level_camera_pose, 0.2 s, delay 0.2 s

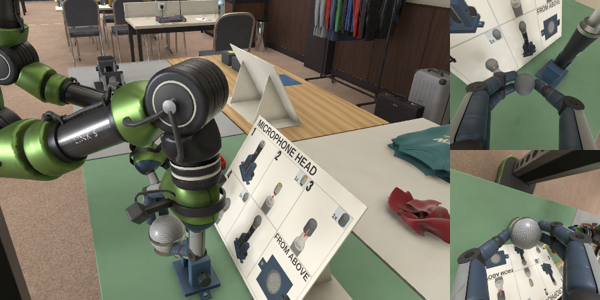R -81 363 433, -36 84 40, -55 -54 64, 43, tips 0 -32 145, 12 28 146, -12 29 146. L -96 503 735, 69 64 -34, -46 1 -89, 24, tips 0 21 145, 12 -20 146, -12 -21 146. Base. Camera 632, 0 46 89, 100 -1 0
R480591358464584540445446564043t500500500i500500500m500500500 L476626434569564466454501411024t500500500i500500500m500500500 B500500500

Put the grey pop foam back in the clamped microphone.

R480591358464584540445446564028t500528492i500479494m500479494 L479602423564566460446502416010t500492498i500506498m500508498
